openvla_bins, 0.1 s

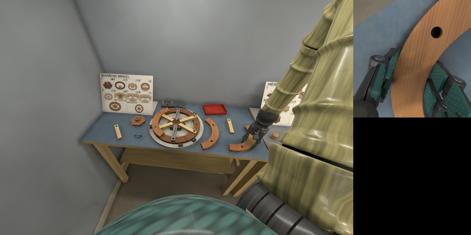R 451 156 767, 0 74 68, -60 -54 59, 46. Base. Head -24 43. Camera 646, 0 -73 -68

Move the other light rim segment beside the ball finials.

128 128 128 128 128 128 84 128 128 128 128 128
